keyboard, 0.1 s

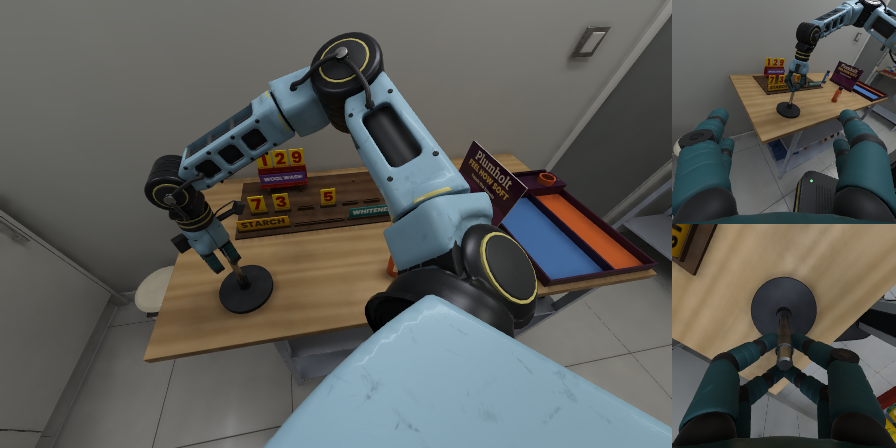R -253 457 307, 0 100 0, 75 0 -66, 9, tips 19 -12 130, 19 13 131, -19 5 128, -19 -5 128. L -478 313 -55, 40 26 88, 91 -18 -36, 112, tips 19 66 131, 19 -66 131, -19 -66 131, -19 66 131. Base. Head -54 47. Camera 1426, 0 73 68, 100 0 0

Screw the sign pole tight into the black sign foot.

R> a2 w2 e10 x9
